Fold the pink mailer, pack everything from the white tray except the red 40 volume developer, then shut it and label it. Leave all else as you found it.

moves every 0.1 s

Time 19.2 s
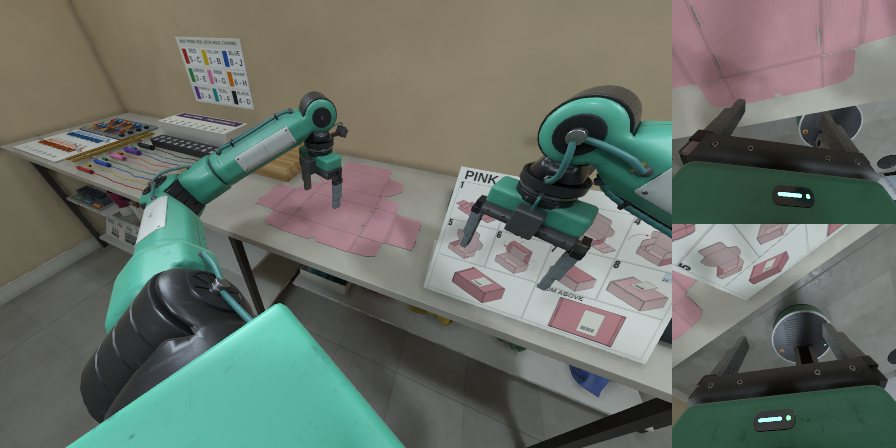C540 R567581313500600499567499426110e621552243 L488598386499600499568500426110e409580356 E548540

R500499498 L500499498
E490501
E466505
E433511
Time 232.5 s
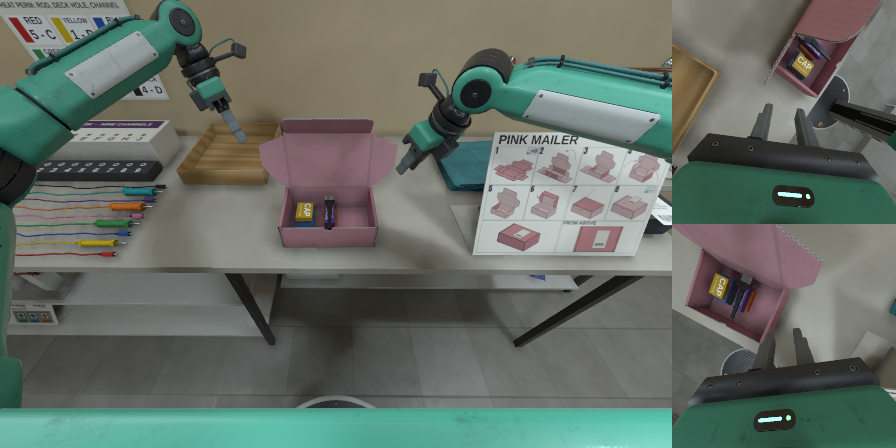C547 R539584366469592526577508564027e631540298 L443577383534593486534474410033e381548311 E500547

R510481534492460503500e476507525 L503503532502528491500
R505487540492461503500e461504535 L506505525502520494500
R503491542493464502500 L506505517502511497500
R501494541494467501500 L505504509502505499500
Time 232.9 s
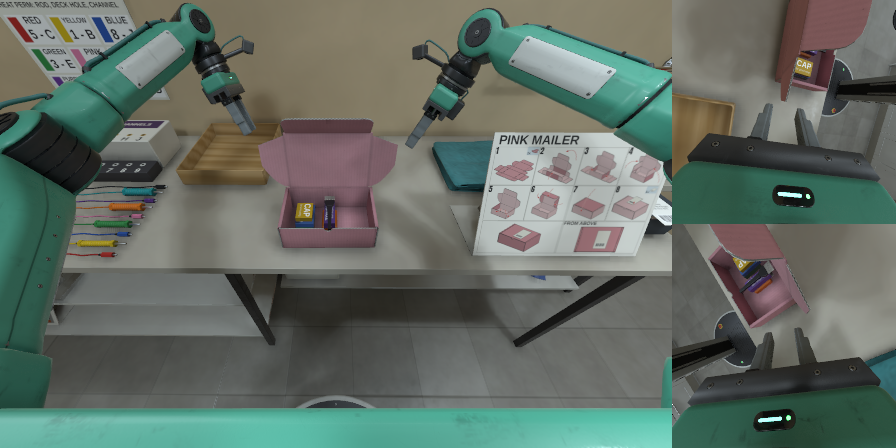C548 R543578379460591497537519591031e617542309 L444578393538589476504473404033e396549319 E500547

R497497538496473501500 L502501503501502500500
R494502534497479501503
R494505526498487500500
R494505517500494499500
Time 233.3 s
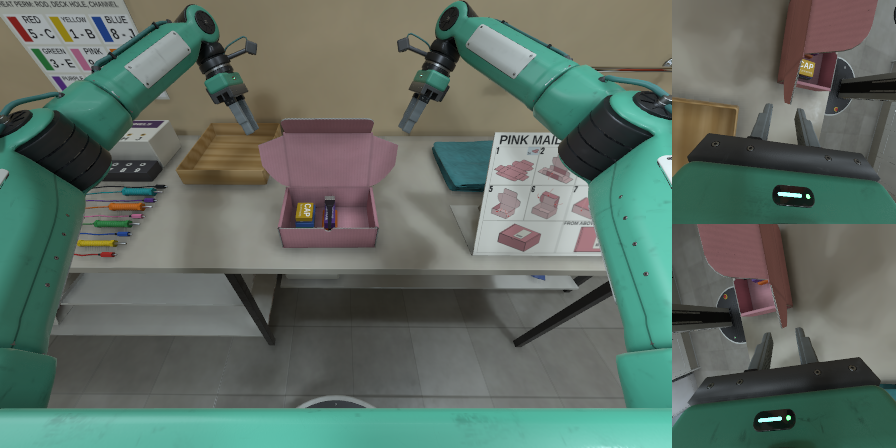C548 R542578395462589476501527596034e592544322 L445579395538589476501474403033e399549320 E500547

R497503507501498499500 L501498498
R499501501
R501500499
hold
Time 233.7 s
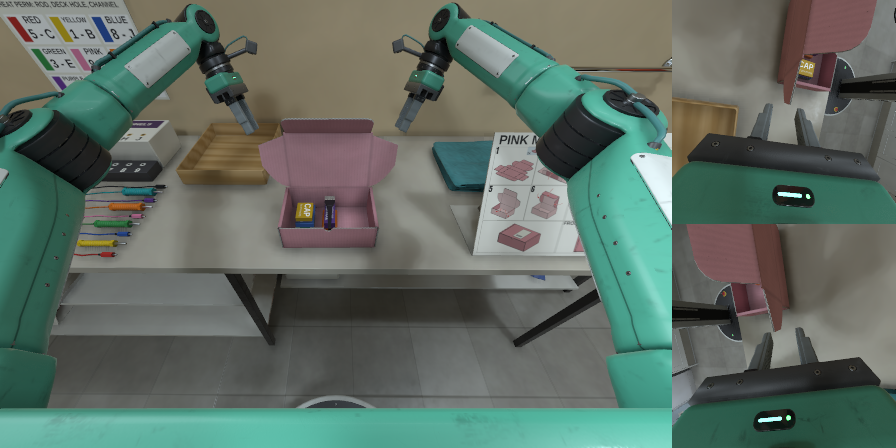C548 R540579399463589475498526596034e588544324 L446579395538590476501474403033e399549320 E500547

L500500499
hold
hold
hold
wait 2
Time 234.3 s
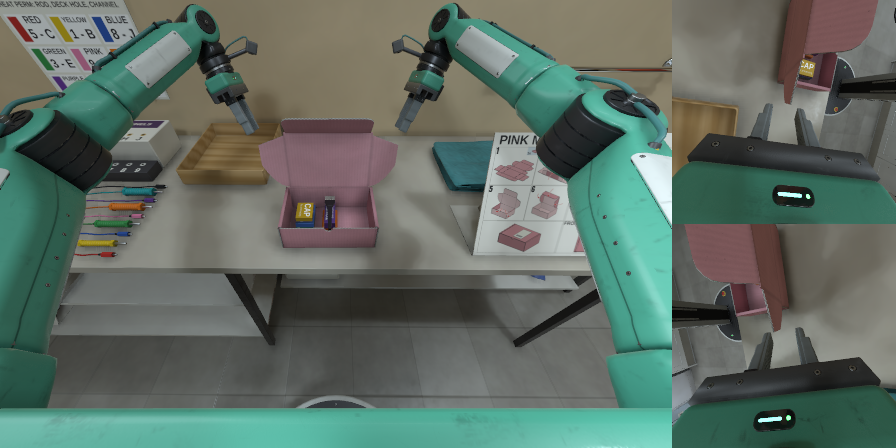C548 R541579399463590475499526596034e588544324 L446579395538590476501474403033e399549320 E500547

R501500497
R501500496
R501499497
hold
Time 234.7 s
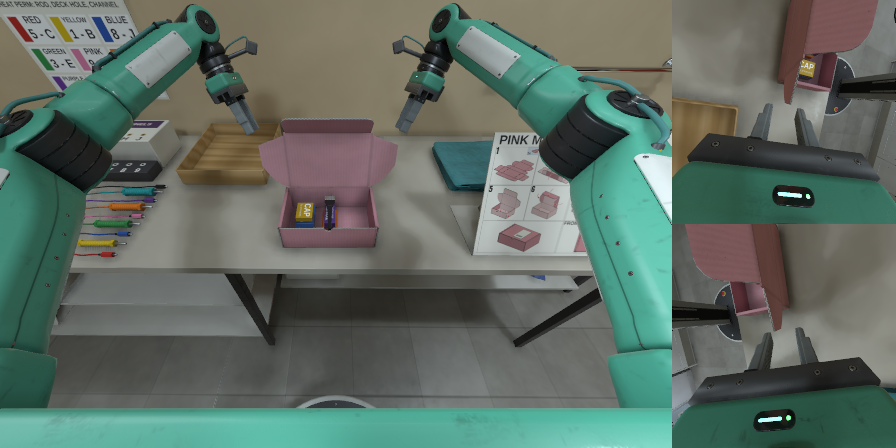C548 R541579398463590475499526596034e589544323 L446579395538590476501474403033e399549320 E500547

hold
R498505493501500500500 L503504494502500500500
R496511488503500500500e517505496 L506511490503500500500
R493518486503501500500e519507495 L509518489503500500500
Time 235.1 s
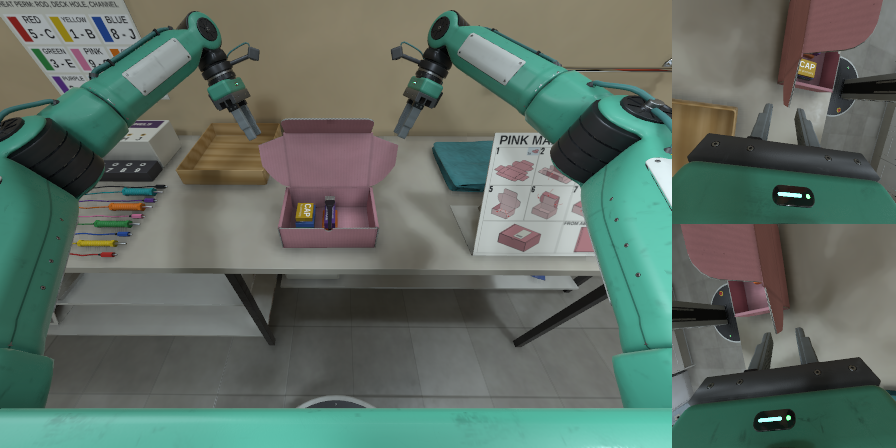C548 R540583396463590478499524597034e593545322 L447583393538590479501477403033e395551318 E500547

R491521487502501500500 L510521490502500500500
R491522491501500500500 L509522492
R493517494501500501466 L507517495500500500466
R496509496 L505509497
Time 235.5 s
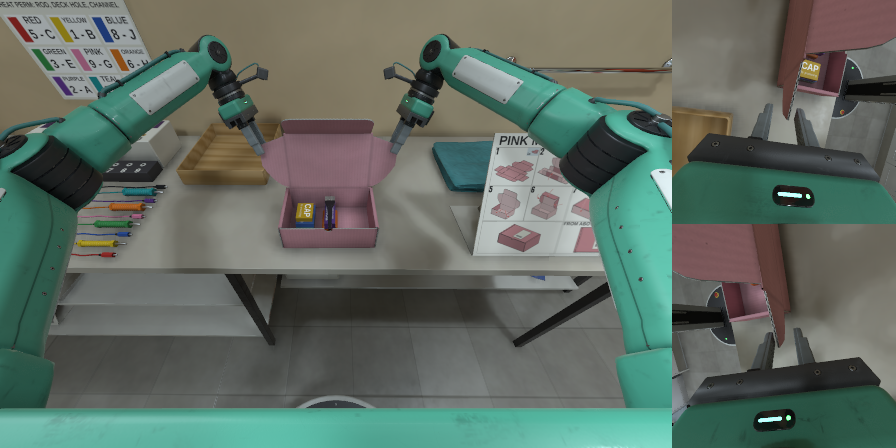C548 R536591392463590479499522598018e599549321 L451591390537590479501478403021e392556317 E500547

R499502497500500500500
hold
R500499498500501499500 L500498498501499500500
R500498495501507498500 L501497494502494501500e492498496
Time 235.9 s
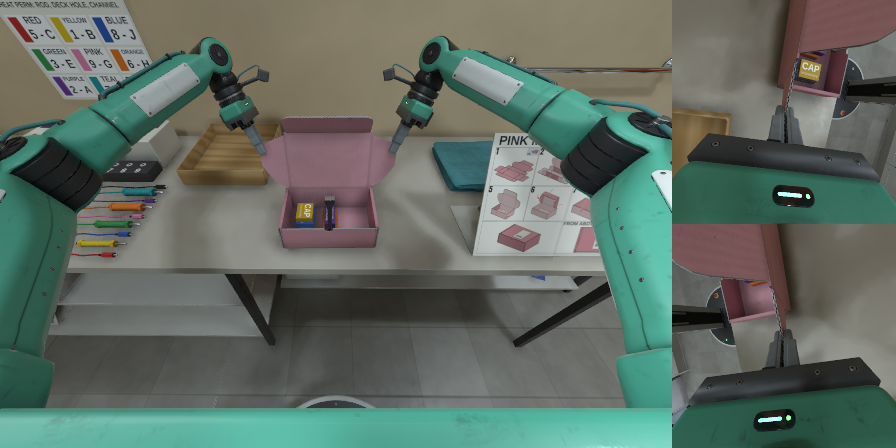C548 R536592392463591479500522598002e599550321 L451592390537591480501478402002e391557317 E500547

R499498489502514497500 L502496489502486502500e482496490
R498497483504523495500 L503495483504477504500
R496497479505530494500e530487482 L505495480505470505500
R493498478505534494500 L507496479505466505500
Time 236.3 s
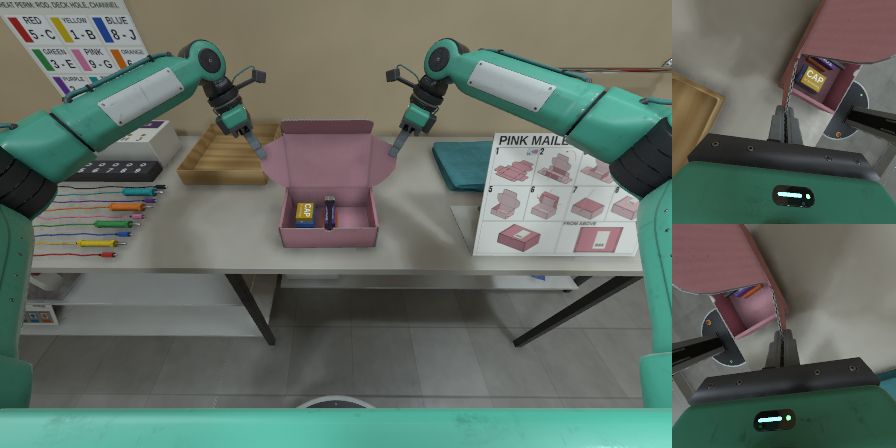C548 R535590386465594500537514592002e611546315 L452590384534594500538486409002e380555310 E500547

R491498478504535495500 L509497479505465504500
R490500480504535496500 L511498480505465504500
R489500481505535496500e503481494 L513498482505465503500e493489492
R487501483505535497500e495480498 L514499483505465502500e499488498
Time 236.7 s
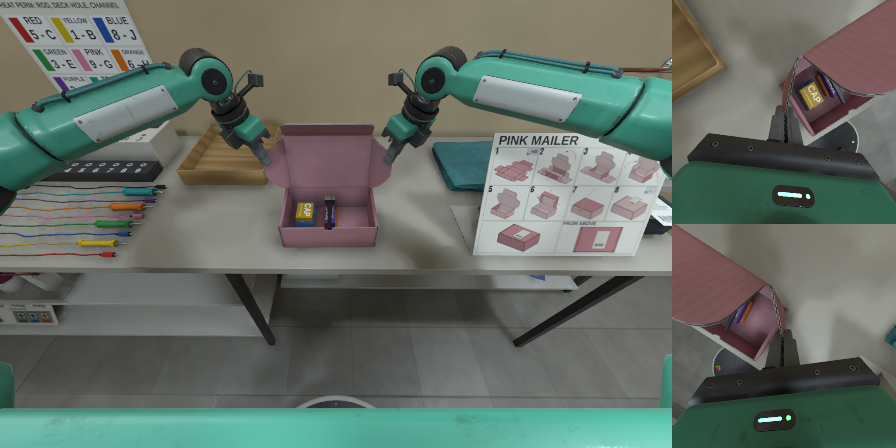C548 R531590378477594523579504562002e618539309 L456590376523595523579496439002e372551304 E500547

R486502484504535498500e488481502 L515500485505465502500e505488504
R485503487505535498500e482483507 L516501488505465501500
R484504489505534499500e476484510 L516501490505465500500
R485505490506532500500 L516502490506468499500
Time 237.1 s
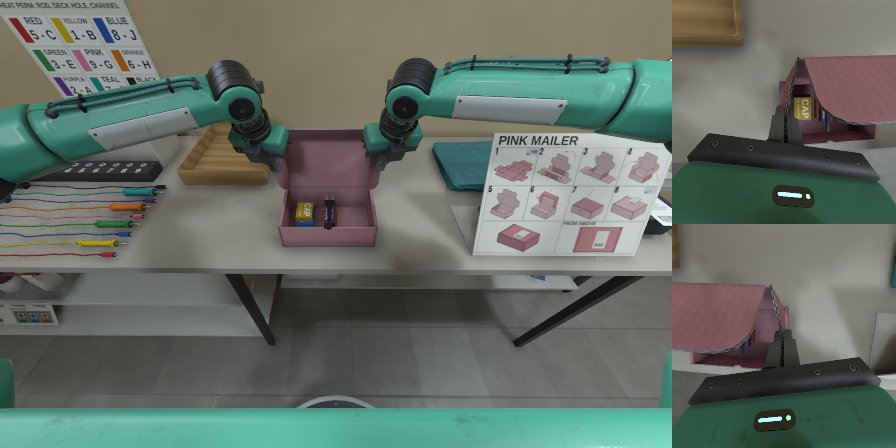C548 R524591373494592539599500516002e612530310 L463591371505592539599500486002e376546307 E500547

R487506490508528501500 L514504490508472498500
R492510487513519501500 L509507487513481498500
R497513484517509501500 L504510484517491499500
R500516483519503500500 L501513482520497500500
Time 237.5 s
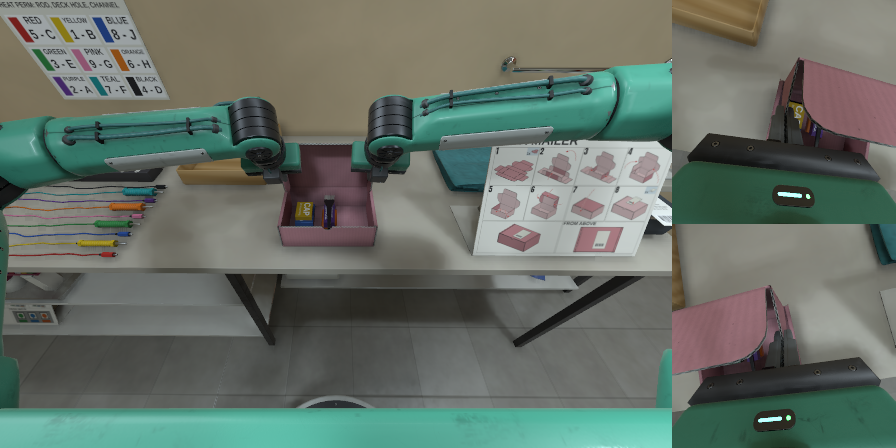C548 R521594368502581559600503494002e607528312 L466595366497581558600498508002e379547309 E500547

R501518484520502499500 L501515483521498500500
R502520485521502499500e494513508 L500517485521499500500
R502521487521501499500e490515510 L500518487521500500500
R502522488521501499500e487521513 L500519488521499500500e502521503
